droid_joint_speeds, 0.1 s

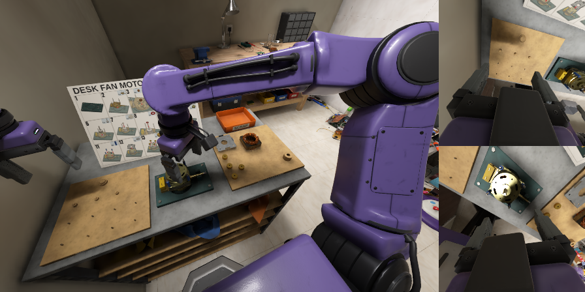R joints 147 23 61 107 -12 -95 50, 390 -46 148, 0 -1 -100, 68 -73 1, 94. L joints 170 13 6 97 12 -89 34, 478 270 178, 0 0 -100, 0 -100 0, 94. Torso joints 610. Base. Head -23 46. Camera 124 -30 477, 64 -27 -72, -39 -92 0

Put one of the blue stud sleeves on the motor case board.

[0.00, 0.01, 0.01, -0.01, 0.03, 0.03, 0.03, 0.00, 0.01, 0.01, -0.01, 0.01, -0.01, 0.01, -0.01, 0.00, 0.000, 0.000, 0.000, 0.00, 0.00, 0.00]
